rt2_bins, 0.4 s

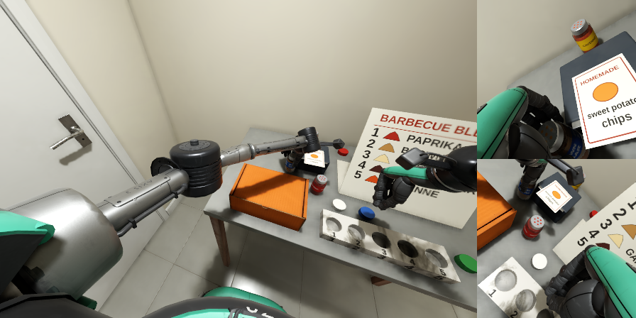R 389 -270 173, -23 0 -97, 97 9 -23, 0, tips 14 42 123, 21 51 126, 4 51 125, -13 51 122, -28 53 109. L 629 -80 58, 6 1 -100, -98 -17 -7, 41, tips 15 -15 124, 21 -70 125, 4 -70 125, -12 -70 122, -28 -74 109. Base. Head 14 41. Camera 102 20 531, 70 18 -69, 24 -97 -1

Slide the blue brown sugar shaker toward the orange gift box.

0 128 128 128 128 128 128 255 128 128 128 128 128 128 128 128 128 128 128 128 128 128 128 107 131 130 128 128 128 190 129 121 127 127 129 127 128 128 128 128 132 128 128 134 128 128 128 128 128 128
